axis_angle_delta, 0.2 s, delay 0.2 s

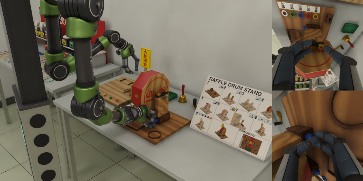R 470 -4 38, 61 19 -77, -74 -22 -64, 0, tips 0 -6 140, 12 3 146, -12 -8 139. L 478 236 262, 19 -23 -96, 94 32 11, 29, tips 0 24 145, 12 -22 146, -12 -23 146. Base. Camera -217 -1250 905, 39 82 -43, 90 -44 -3

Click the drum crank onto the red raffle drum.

right position: -2.5 -1.4 6.7; rotation: 0.44 -0.90 -0.01 5.5; gripper: 4.4; thumb: 0.0 -2.6 0.5; index: 0.0 2.3 0.0; middle: 0.0 3.9 0.8
left position: 0.1 0.0 0.0; rotation: -0.97 -0.23 0.01 0.1; gripper: 2.9; thumb: 0.0 0.0 0.0; index: 0.0 0.0 0.0; middle: 0.0 0.0 0.0
base: 0.0 0.0 0.0
